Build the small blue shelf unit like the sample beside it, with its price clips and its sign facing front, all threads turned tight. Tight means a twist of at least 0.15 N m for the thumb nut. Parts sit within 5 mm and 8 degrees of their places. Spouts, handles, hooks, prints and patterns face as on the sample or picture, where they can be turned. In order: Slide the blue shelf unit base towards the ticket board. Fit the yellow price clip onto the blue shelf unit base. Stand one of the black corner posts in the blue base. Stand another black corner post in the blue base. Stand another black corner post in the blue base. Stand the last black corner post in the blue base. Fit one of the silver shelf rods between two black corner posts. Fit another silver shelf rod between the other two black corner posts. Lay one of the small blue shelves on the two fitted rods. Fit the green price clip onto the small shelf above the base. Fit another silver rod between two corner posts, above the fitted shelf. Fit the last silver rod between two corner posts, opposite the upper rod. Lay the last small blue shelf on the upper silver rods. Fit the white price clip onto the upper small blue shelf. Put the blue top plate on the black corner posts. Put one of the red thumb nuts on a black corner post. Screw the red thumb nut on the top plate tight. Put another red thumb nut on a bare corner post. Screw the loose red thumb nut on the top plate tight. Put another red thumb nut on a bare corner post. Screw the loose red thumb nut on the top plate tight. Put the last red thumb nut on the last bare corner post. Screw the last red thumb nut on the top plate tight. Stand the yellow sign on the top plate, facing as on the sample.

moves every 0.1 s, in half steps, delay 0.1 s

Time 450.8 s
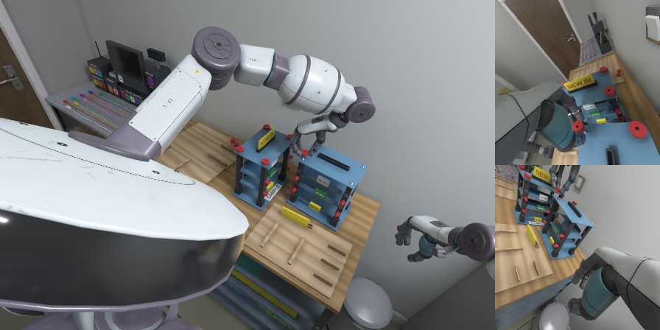C542 R635674356500600500497500600031t522532653i533584654m509583654e623594220 L565650439501600500597499477019t521464653i534424655m509424654e486563417

L497510503497498485500e470494513
L495510503496498483500
L493510502494500480500t502485496i499507497m499507497
L491510502493500476500
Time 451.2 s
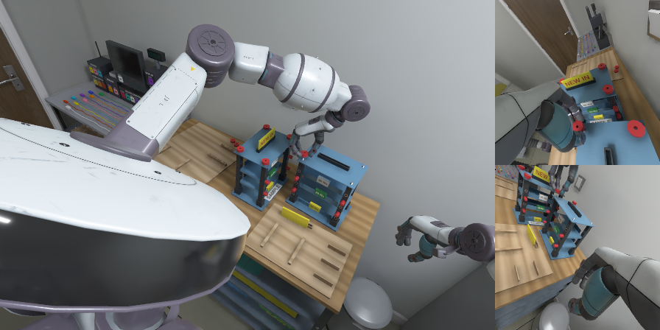C542 R635674356500600500497500600031t522532653i533584654m509583654e623594220 L565651440509600498597491478019t521464653i534424655m509424654e482562419

L489512504492500471500
L493510502494500480500
L496508501498500491500
L504506499
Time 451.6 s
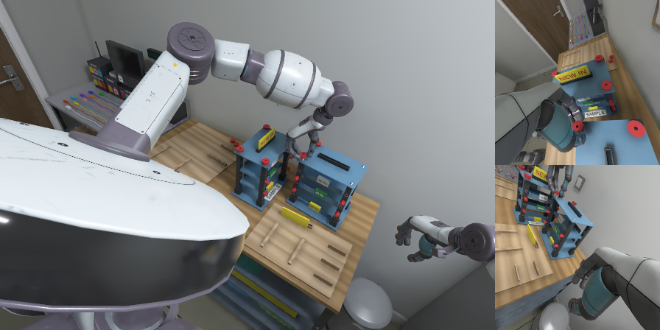C542 R635674356500600500497500600031t522532653i533584654m509583654e623594220 L564653440526596494594474479019t521464653i534424654m509424654e470563425

L511504498501500502500
L511500496503500515500
L509498498506500526500
L511500498509500533500
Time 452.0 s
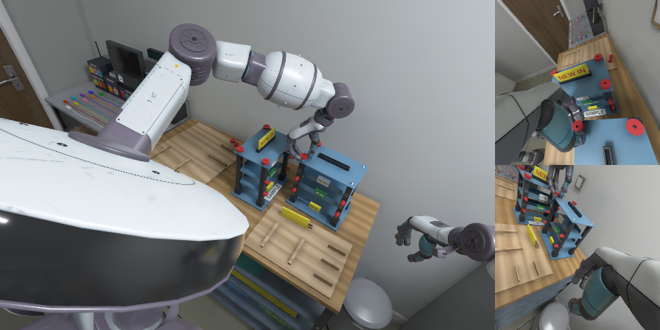C542 R635674356500600500497500600031t522532653i533584654m509583654e623594220 L565654440522597495595477479019t521464653i534424654m509424654e473564424

L511502496509500533500e581504462
L507504498505500522500
L500502500
L496504501501500502500
